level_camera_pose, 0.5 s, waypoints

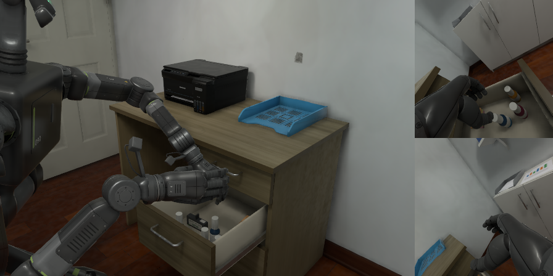R -3 412 761, 43 22 88, 90 -9 -42, 80, tips 15 -1 124, 21 94 126, 4 94 126, -13 94 122, -27 95 107. L 13 660 1021, 9 100 -3, -87 9 49, 40, tips 15 -19 124, 22 -74 125, 4 -74 125, -13 -75 122, -28 -77 109. Camera 884, 0 39 92, 100 0 0
R499603440543522588590491458080t500500500i500500500m500500500r500500500l500500500 L503665505509600497413509549040t500500500i500500500m500500500r500500500l500500500

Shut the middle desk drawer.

R499603440543523588590491458080 L488663466548588503412547508041i500499500m500500499
